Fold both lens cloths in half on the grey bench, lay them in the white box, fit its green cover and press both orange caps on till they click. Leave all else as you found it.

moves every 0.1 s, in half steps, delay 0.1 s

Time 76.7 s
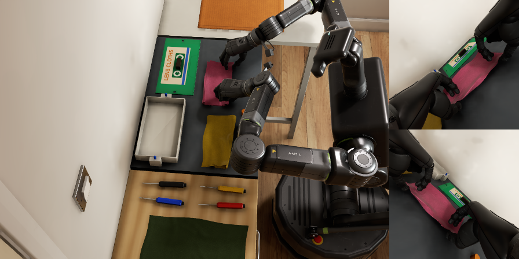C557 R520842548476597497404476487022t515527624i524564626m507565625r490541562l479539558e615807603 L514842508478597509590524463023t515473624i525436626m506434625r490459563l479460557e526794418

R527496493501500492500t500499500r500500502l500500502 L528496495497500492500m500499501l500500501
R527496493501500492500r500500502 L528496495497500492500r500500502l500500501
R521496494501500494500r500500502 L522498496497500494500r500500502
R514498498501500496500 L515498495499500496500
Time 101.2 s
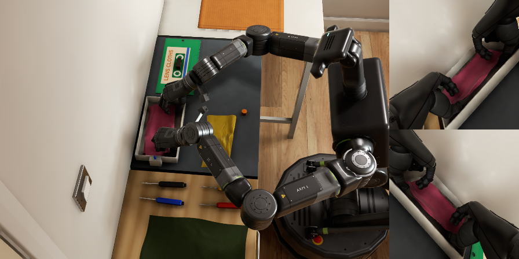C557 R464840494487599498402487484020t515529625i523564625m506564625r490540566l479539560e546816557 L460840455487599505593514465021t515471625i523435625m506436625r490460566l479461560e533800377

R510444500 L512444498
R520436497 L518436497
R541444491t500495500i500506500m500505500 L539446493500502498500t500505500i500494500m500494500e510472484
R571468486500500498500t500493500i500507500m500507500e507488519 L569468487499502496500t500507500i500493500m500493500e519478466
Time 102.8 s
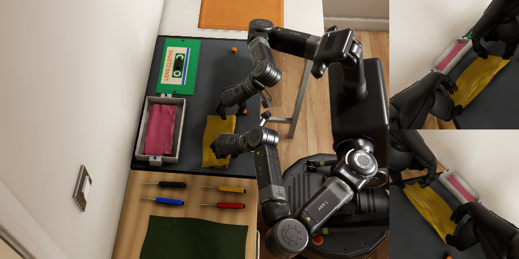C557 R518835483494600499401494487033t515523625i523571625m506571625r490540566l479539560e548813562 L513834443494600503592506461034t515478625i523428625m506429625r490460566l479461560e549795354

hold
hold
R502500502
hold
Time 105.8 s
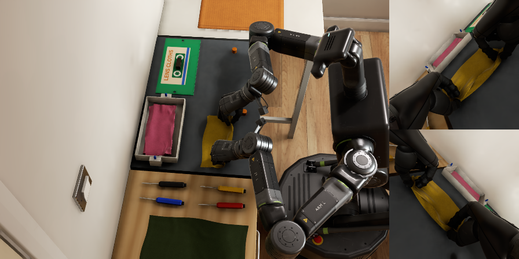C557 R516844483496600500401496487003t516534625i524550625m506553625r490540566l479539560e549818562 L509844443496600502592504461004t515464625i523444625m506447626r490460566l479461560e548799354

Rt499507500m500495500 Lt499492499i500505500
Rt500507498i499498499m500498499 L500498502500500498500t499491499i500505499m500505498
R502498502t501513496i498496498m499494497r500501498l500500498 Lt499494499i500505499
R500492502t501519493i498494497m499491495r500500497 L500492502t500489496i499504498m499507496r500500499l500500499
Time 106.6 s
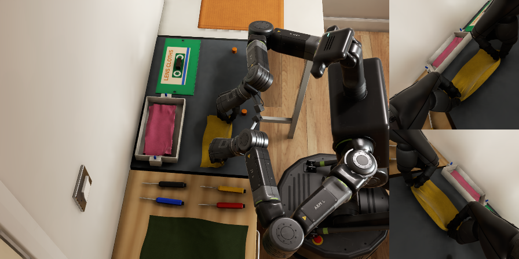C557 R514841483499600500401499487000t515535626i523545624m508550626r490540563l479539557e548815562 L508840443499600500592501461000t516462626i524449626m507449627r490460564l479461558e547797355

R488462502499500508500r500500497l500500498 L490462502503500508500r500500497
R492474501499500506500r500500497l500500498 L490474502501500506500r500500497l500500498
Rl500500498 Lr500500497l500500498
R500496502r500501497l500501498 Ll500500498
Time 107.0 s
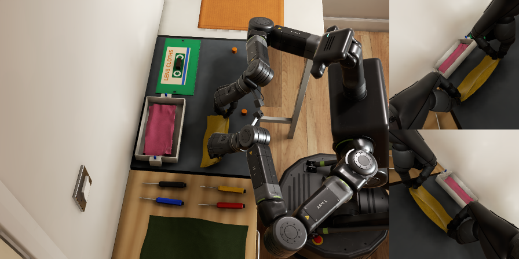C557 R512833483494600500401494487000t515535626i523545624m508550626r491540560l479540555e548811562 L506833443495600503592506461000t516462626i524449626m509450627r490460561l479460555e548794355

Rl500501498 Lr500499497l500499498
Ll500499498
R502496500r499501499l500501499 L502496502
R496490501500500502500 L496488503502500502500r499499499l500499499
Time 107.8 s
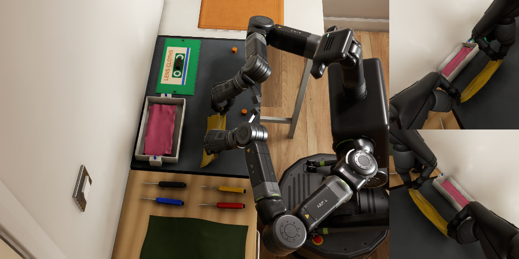C557 R507827484491600499401491487000t515535626i523545624m508550626r490542556l478542551e547809561 L502827444492600504592509461000t516462626i524449626m509450627r490459557l478458551e547793356

R455422509498500512500 L457422507504500512500r500498499
R451420508498500514500 L453420508506500513500e493472517
R447426509498500514500 L449426508506500513500
R437446512498500514500 L437446512504498512500
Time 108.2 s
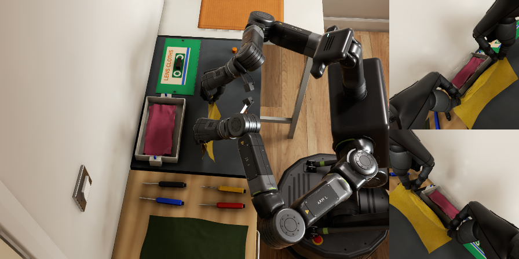C557 R497812485483599498402483488000t515535626i523545624m508550626r490543556l478542551e546802560 L492812445484598507591517462000t516462626i524449626m509450627r490457556l478458551e546788359

R424470519498498512500e500492498 L426470516504498512500
R414492522500498510500e500502500 L416492520504498510500
R409500523499498508500e497508494 L410502521504498510500
R406506522499498508500e494512489 L408504521504498510500
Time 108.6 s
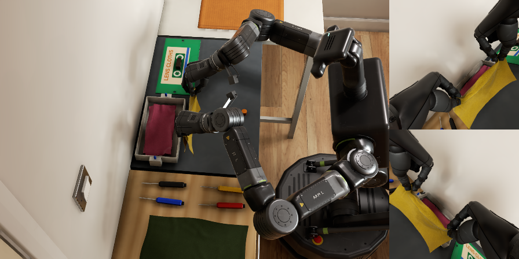C557 R481807489476597497404476487000t515535626i523545624m508550626r490543556l478542551e546799559 L476807449478597509590524463000t516462626i524449626m509450627r490457556l478458551e542787364

R407506524498498511500 L410506521504498510500
R407506524498498511500 L410506521503498508500
R406508522497498509500 L410506521504498510500e469510556
R410506521497498509500 L414504520504498510500e473506555
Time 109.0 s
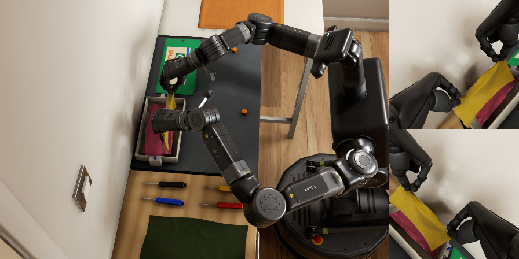C557 R462808493471596496405471486000t515535626i523545624m508550626r490543556l478542551e545801556 L457808453473596511589529465000t516462626i524449626m509450627r490457556l478458551e536789374

R418506520499498508500 L420504517504498510500
R441502514499500508500 L441502514
R463500508499500506500 L465500508501498504500
R484498503 L487498504
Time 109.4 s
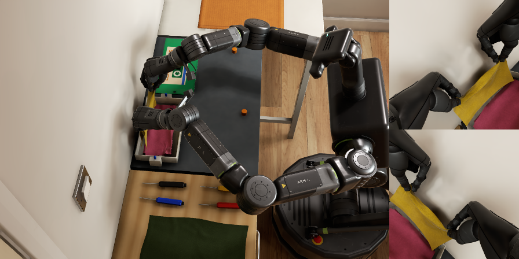C557 R446809496467594495407467485000t514535626i523545624m508550626r490543556l478542551e542801550 L442809456469594513588533466000t516462626i524449626m509450627r490457556l478458551e531790384

R496498503
L502498502500500502500
hold
hold
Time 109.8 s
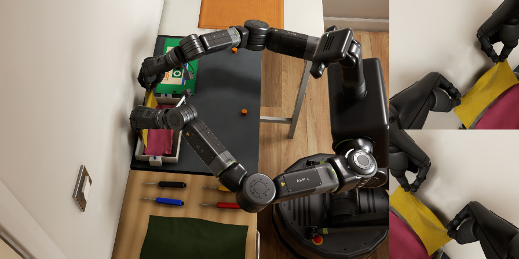C557 R445809497466594494407466485000t514535626i523545624m508550626r490543556l478542551e542802549 L441809457468594512588534467000t516462626i524449626m509450627r490457556l478458551e530790385

L502498500
hold
hold
hold
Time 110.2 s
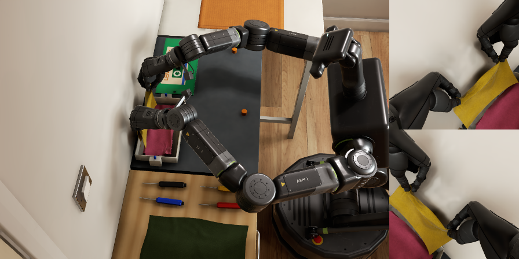C557 R445810497466594494407466485000t514535626i523545624m508550626r490543556l478542551e542802549 L441809457468594513588535467000t516462626i524449626m509450627r490457556l478458551e530790385

hold
hold
hold
hold
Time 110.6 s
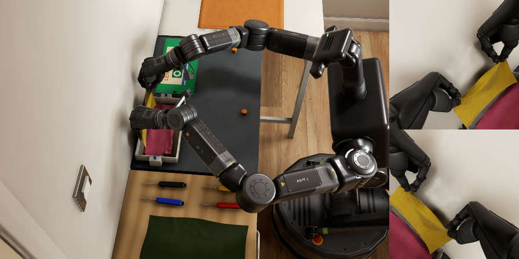C557 R445810497466594494407466485000t514535626i523545624m508550626r490543556l478542551e542802549 L441809457468594513588535467000t516462626i524449626m509450627r490457556l478458551e530790385

hold
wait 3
R508502501499500508500 L508508499501498508500
R514506500499500516500 L514520498505498515500
R514516500496500523500e514534534 L512534498508500521500
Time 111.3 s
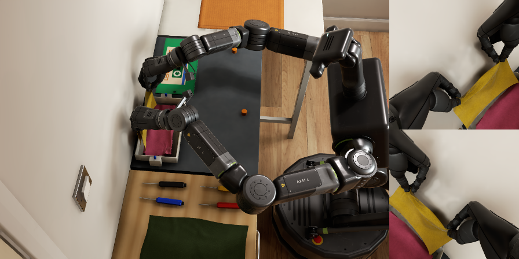C557 R445810497463593494408463485000t514535626i523545624m508550626r490543556l478542551e542802550 L441811456465593513587538468000t516462626i524449626m509450627r490457556l478458551e531791385

R508520499494500527500 L506536499510500525500
R496520503494500527500 L496530501510500527500
R488516502496500527500 L488522500510500527500
R486508502498500523500 L486512502508502521500
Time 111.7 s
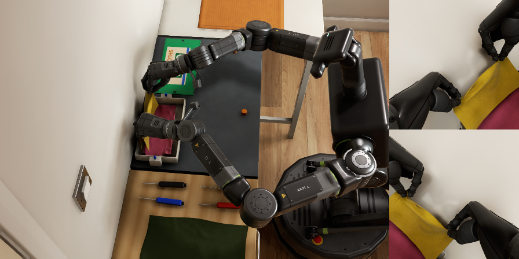C557 R445814497447584491417446487000t514535626i523545624m508550626r490543556l478542551e545810556 L441817457449584519579554471000t516462626i524449626m509450627r490457556l478458551e532799378

R490504502499498516500 L490506500505500515500
L496498501
R500498500498500502500
hold
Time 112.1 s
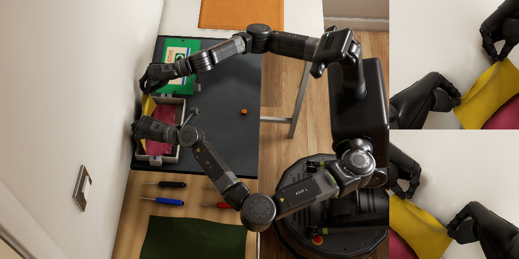C557 R443814497439579490422439487000t514535626i523545624m508550626r490543556l478542551e546815557 L438818457442579521574562472000t516462626i524449626m509450627r490457556l478458551e533805377

hold
hold
hold
hold
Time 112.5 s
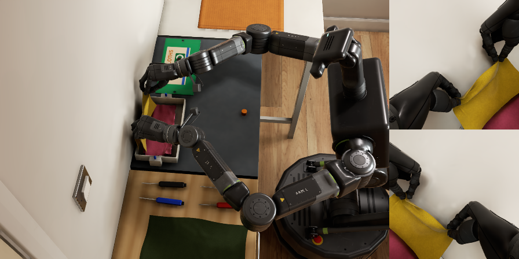C557 R442815497439579490422439487000t514535626i523545624m508550626r490543556l478542551e546815557 L438818457442579521574562472000t516462626i524449626m509450627r490457556l478458551e533805377

L500496500
hold
hold
hold
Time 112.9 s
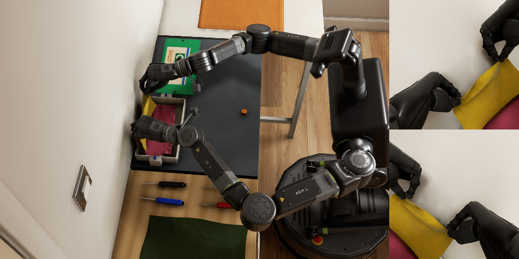C557 R442815497439579490422439487000t514535626i523545624m508550626r490543556l478542551e546815557 L438818457442579521574561472000t516462626i524449626m509450627r490457556l478458551e533805377

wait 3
R514498500501500494500 L514498498499500492500
R528500499504500485500 L526500498495500485500e501472496
R542502497504500477500 L540502497492502477500
R552508495505500471500 L548508498490502473500
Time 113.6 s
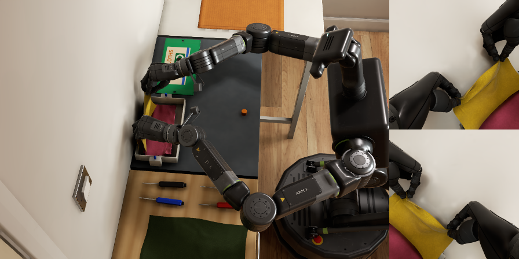C557 R445815497443582491419442487000t514535626i523545624m508550626r490543556l478542551e546814558 L440819456446582520577557472000t516462626i524449626m509450627r490457556l478458551e533803376

R556514495505500469500e501476504 L554512497489500471500
R556520495505500471500e503482506 L554518497489500471500
R552526495504500473500e503492504 L552522495490500475500
R548534494504500477500e500502502 L546530496490500477500
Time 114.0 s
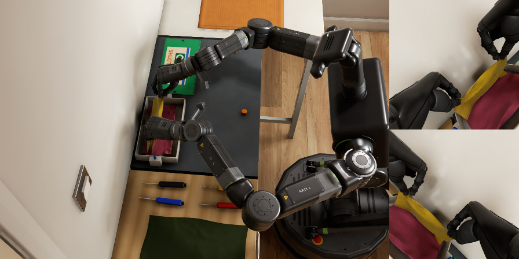C557 R454818496458591494410458485000t514535626i523545624m508550626r490543556l478542551e547810559 L450821456461591515585542468000t516462626i524449626m509450627r490457556l478458551e534797375

R544540495502500477500 L544536497492500479500
R540542495503500479500 L538538498493500481500
R532548497503500481500 L532540499493500481500
R522550498503500483500 L522540500493500483500
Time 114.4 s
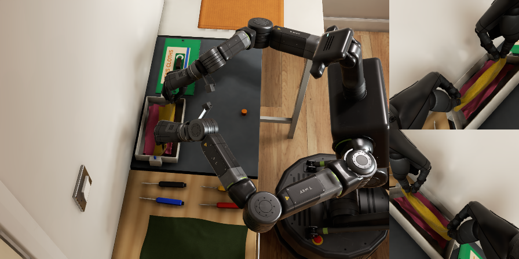C557 R465827495475597496404475485000t514535626i523545624m508550626r490543556l478542551e547811560 L460829454477597509591525466000t516462626i524449626m509450627r490457556l478458551e535797374

R506548499504500485500 L508538501496500487500
R492538499502500489500t502520493 L498532500496500490500
R490522500t502514495i499501500m498497497r500499502l500499501 L494516501t500487495i499503498m498505496r500501502l500501501
R494506501t501503498i501511502m499507499r500499504l501497503 L496502501t499499498i500491501m498495498r500501504l501502505
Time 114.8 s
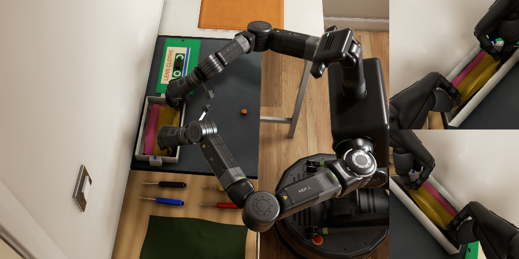C557 R467837494485599498402485484000t514535626i523545624m508550626r490543556l478542551e547814559 L462837454486599506593515465000t516462626i524449626m509450627r490457556l478458551e534799375

R496496503t501496499i501513501m499513499r500497507l501498507 L496494501t499508499i499492499m498487498r500504507l501502508
Rt501493499i502519501m500514500r500498508 Lt499510499i500487500m498487499r500502508
R498496500t501492500i500515499 L498498502t499510500i500491499m499489499
Rt500496500i500509499m500503500r500500502l500500502 Lt500504500i501494500m500496500l500500502
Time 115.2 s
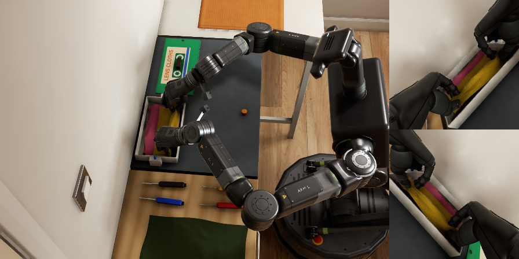C557 R466838495486599498402486484011t515533624i524556625m507561625r490540563l479539557e546814558 L461838454487599505593514465012t515467624i523441625m507439625r490460563l479461558e533799376

Ri500502500r500500501
Rr500500501 L502496500r500500501
Rl500500501 Lm500501500
hold
R500498502
Rt500504500i500496500m500496500 Lt500495500i500504500m500505500
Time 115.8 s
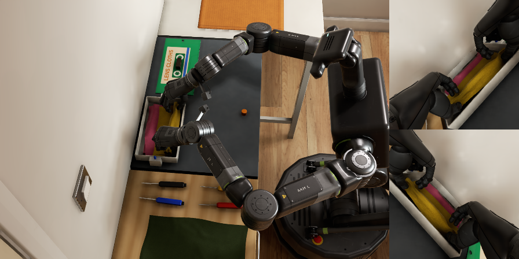C557 R466838495486599498402486484021t515529624i524564625m507564625r490540566l479539560e546814558 L461838454487599505593514465021t515471624i524435625m506435625r490460566l479461560e533799376

R502498500500498500500
R502500500t500504500i500495500m500496500 Lt500495500i500505500m500505500
R502502500500500498500t500504500i500495500m500496500 L504498499t500495500i500505500m500505500
R500504500t500504500i500495500m500496500 L504500499500500498500t500496500i500505500m500505500
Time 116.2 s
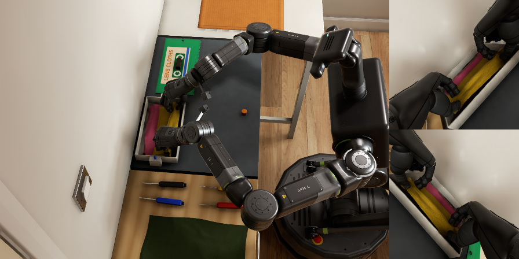C557 R465838495486599498402486483013t515532624i524560625m507561625r490540566l479539560e546814558 L461838454487599505593514465012t515466624i524439625m506440625r490460566l479461560e533799376

R500504500500500498500t500504500i500495500m500496500 Lt500495500i500505500m500505500
R500504500500500498500t500504500i499495500m500495500 L504500501498500498500t500495500i500505500m500505500
R502504500t500504500i499495500m500495500 Lt500495500i500505500m500505500
R502502500500500498500t500504500i500495500m500495500 Lt500495500i500506500m500505500
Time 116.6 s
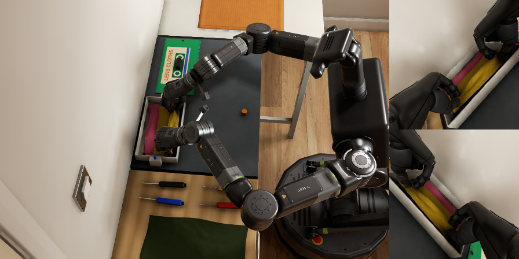C557 R465839495487599498402487484003t515537624i524555626m507556625r490540566l479539560e546815558 L461839454488599505593513465001t515461625i524445626m506446625r490460566l479461560e533799376

Rt500504500i500494499m500495500 L502498500500500498500t500493499i499506499m500506499
Rt500506500i500494499m500495500 Li499507498m500506499
R502498500502500498500t500507499m500494499 Lt500490497i498505498m499505497r500500499
Rt500509497i498495498m499496497 L504496499t500484494i497507497m498508495r500500497l500500498
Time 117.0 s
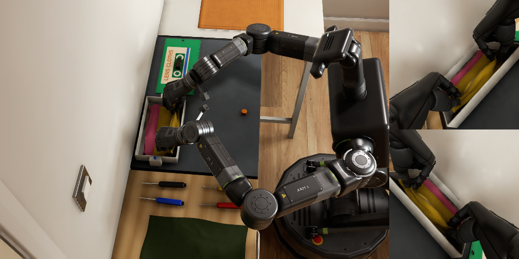C557 R465840495488599498402488484000t515537625i525551626m507552626r490540566l479539560e546815557 L462839454489599504593512465000t516462626i525448626m507448627r490460566l479461560e533799377

R502496500t501516495i497493497m498492496r500500497l500500497 L504496499500500498500t501480492i497509496m498510494l501500497
R504486501t502521493i497491497m498490495l501500497 L504488499r500500497
R506470501498500502500r500500497 L506472501500500502500t501481493r500500497l501499497e500484502
R510456500499500504500r500500497l501501497 L508458501i497509497r500500497e504478497
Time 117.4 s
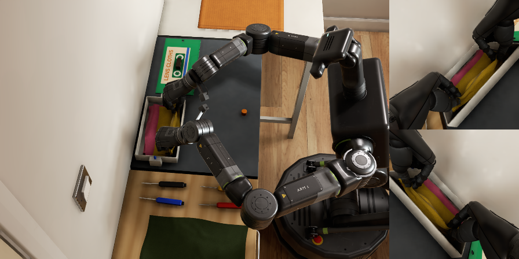C557 R465839494490599498402490484000t514537626i524548625m506551626r490540564l479539558e546814557 L462838454490599504593511465000t516461625i525449626m506450626r490460563l479461557e533799377

R512450500r500500497 L510454498501500504500r500500497l500500498e504480497
R512456500500500502500 L508460499501500504500r500500497l500500498e502486500
R508468499500500502500r500500497l500500498 L506470501l500500498
R506482499500500502500l500500498 L504482501r500499497l500499498
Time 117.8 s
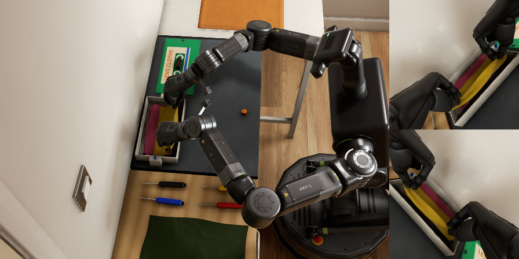C557 R467831494487599498402487484000t515538626i525549625m506551626r490540561l479540555e546810557 L463830454487599505593513465000t516461625i525449626m506451625r490460560l479460554e534794376

Rr500501497 Ll500499498
R502496502l500501498
Lr500499499
Rr499501499 Ll500499499
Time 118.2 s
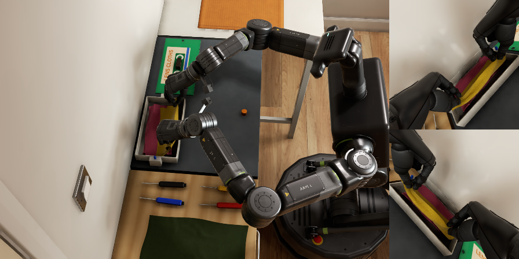C557 R467829494487599498402487484000t515538626i525549625m506551626r490541558l479540553e546809558 L463828454487599505593514465000t516461625i525449626m506451625r490459557l478459552e534793376

R502496500r499501499l500501499 L502496500r499498499
R504486499 L504486499
R506470501r500501499 L508470501
R512444502500500498500r500502499e497466496 L512446502500500498500
R516424501499500496500e495454495 L516428501499500496500
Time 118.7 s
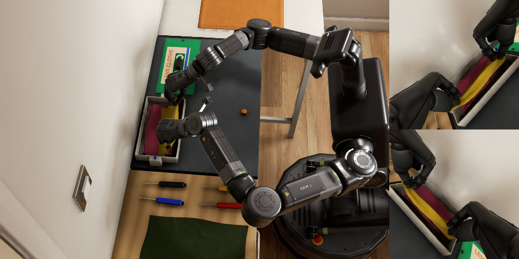C557 R467827494487599498402487484000t515538626i525549625m506551626r490542557l478542551e545808557 L464827454487599505593514465000t516461625i525449626m506451625r490457556l478458551e534792376

R524418500501500496500e497452492 L525420502499502496500
R534430498501500494500e497460492 L535432500497502494500
R550446498501500492500 L550452498496500490500
R562474496502500488500 L562482496496500488500
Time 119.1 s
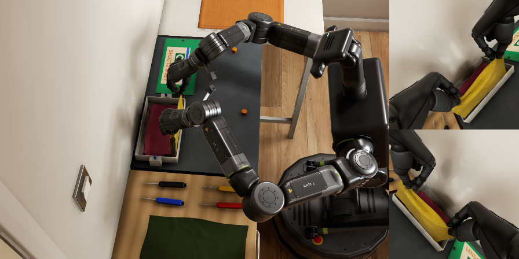C557 R472812494490599498402489484000t515538626i525549625m506551626r490543556l478542551e545799557 L468812454490599504593511464000t516461625i525449626m506451625r490457556l478458551e535785377

R554504497502500489500 L554512495496500490500
R538524496 L536530496e506508485
R520530499 L518536497e502512489
R510524500500500498500 L510528498500500498500e501510494
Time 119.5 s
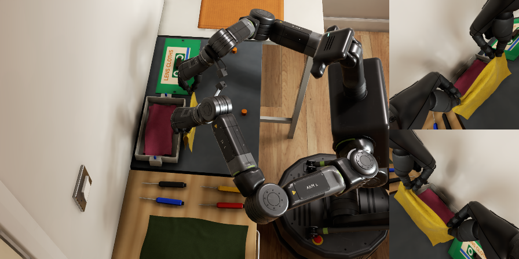C557 R482810494495600499401495484000t515538626i525549625m506551626r490543556l478542551e546798559 L478811454496600502593505464000t516461625i525449626m506451625r490457556l478458551e536785374

R504512499 L506514501
hold
hold
hold
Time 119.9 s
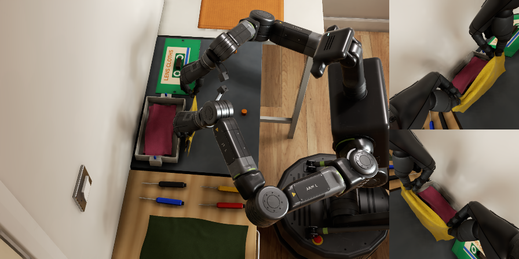C557 R483815493496600499401496484000t515538626i525549625m506551626r490543556l478542551e546800560 L480817453497600502593504464000t516461625i525449626m506451625r490457556l478458551e537786373

hold
hold
hold
hold
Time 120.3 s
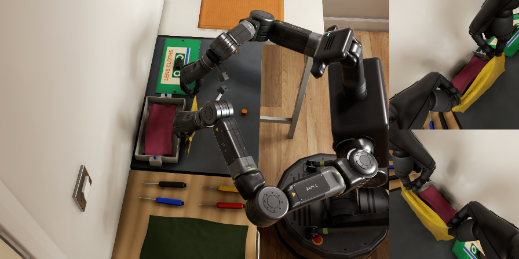C557 R483815493497600499401496484000t515538626i525549625m506551626r490543556l478542551e546800560 L480817453497600502593504464000t516461625i525449626m506451625r490457556l478458551e537786373

hold
hold
hold
hold
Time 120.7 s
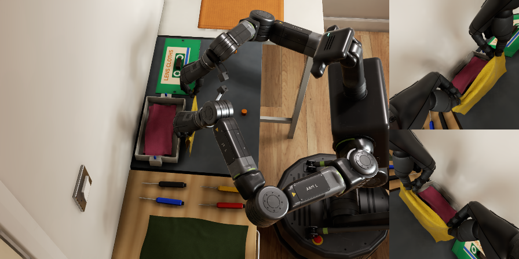C557 R483815493497600499401496484000t515538626i525549625m506551626r490543556l478542551e546800560 L480817453497600502593504464000t516461625i525449626m506451625r490457556l478458551e537786373

hold
hold
hold
hold
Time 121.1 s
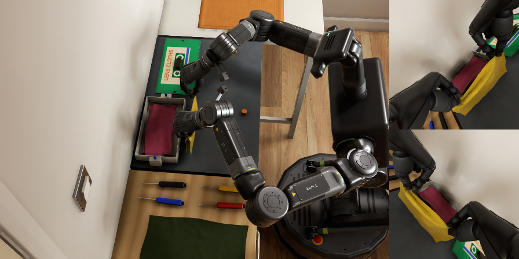C557 R483815493497600499401496484000t515538626i525549625m506551626r490543556l478542551e546800560 L480817453497600502593504464000t516461625i525449626m506451625r490457556l478458551e537786373

hold
hold
hold
hold
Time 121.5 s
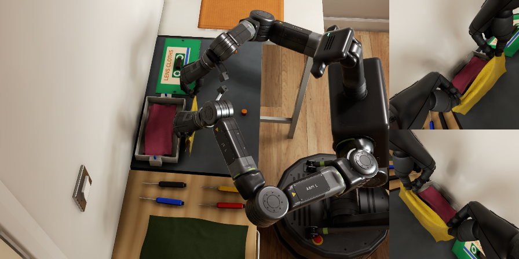C557 R483815493497600499401496484000t515538626i525549625m506551626r490543556l478542551e546800560 L480817453497600502593504464000t516461625i525449626m506451625r490457556l478458551e537786373

R492506503 L492506501
R482516503 L482514501
R470532505 L470528503
R464540504500500502500 L462536504498498502500
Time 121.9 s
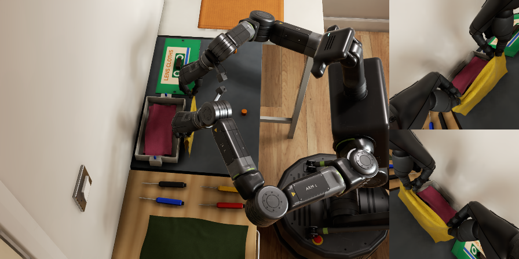C557 R482815494496600499401496484000t515538626i525549625m506551626r490543556l478542551e546801559 L478817454497600502593504464000t516461625i525449626m506451625r490457556l478458551e536787374

R461546507501500504500 L458542505
R460548505 L458542505501500504500
R458546505499500506500 L458540505503500506500
R456544505499500506500 L456540503503500508500
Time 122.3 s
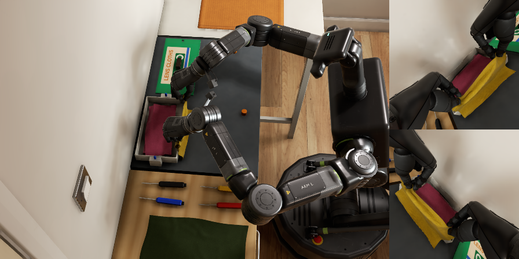C557 R473825495495600499401495484000t515538626i525549625m506551626r490543556l478542551e545806558 L469826455496600501594504465000t516461625i525449626m506451625r490457556l478458551e534791377

R452538506499500508500 L452534504503500508500
R448532507499500508500 L450530504501500508500e488518524
R444526507497500509500 L446524505501500508500e488514526
R442522507497500509500 L444520505503500508500e487516531
